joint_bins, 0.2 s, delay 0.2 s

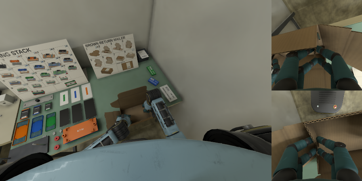R joints -8 -3 -16 103 -5 -96 -78, 354 -134 891, 0 0 -100, -4 100 0, 0, tips 19 -10 127, 19 6 127, -19 7 128, -19 -7 128. L joints -10 21 -56 113 -22 -73 -31, 308 47 899, 50 -3 -87, 6 100 0, 0, tips 18 1 129, 19 -11 130, -19 -2 129, -19 8 129. Torso joints 894. Base. Head -7 59. Camera 118 -8 1579, 51 -6 -86, -12 -99 0

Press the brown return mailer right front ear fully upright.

129 133 125 128 133 128 117 0 128 131 125 128 124 124 128 124 124 128 132 124 128 127 128 129 128 127 128 18 128 136 128 128 122 128 128 121 128 128 134 128 128 128 128 128 128 128
